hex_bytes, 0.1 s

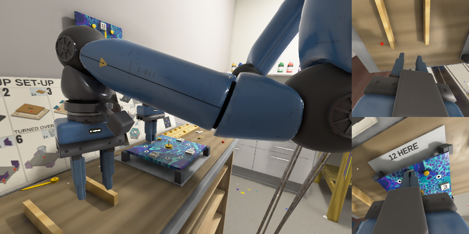R -86 210 595, 0 100 0, 68 0 73, 5. L -137 187 264, 0 100 0, 76 0 65, 34. Base. Camera 1136, 1 21 98, 100 -5 0

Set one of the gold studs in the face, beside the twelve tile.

8007FE81D800800800EAF800800800800800800A49800800800
